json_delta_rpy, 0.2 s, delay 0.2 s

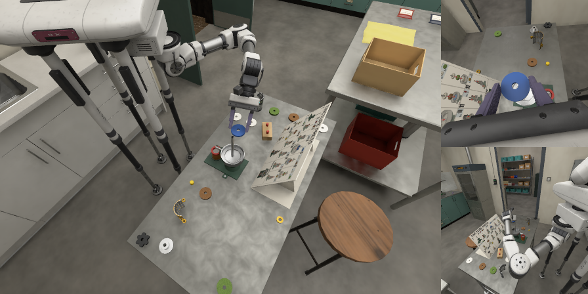R 528 -341 286, -24 -68 -70, -95 32 1, 55. Base. Camera 477 -847 928, -3 54 -84, 100 -2 -5

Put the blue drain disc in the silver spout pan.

{"arm": {"position": {"x": -5.7, "y": -2.9, "z": -9.1}, "grip": 0.44}}
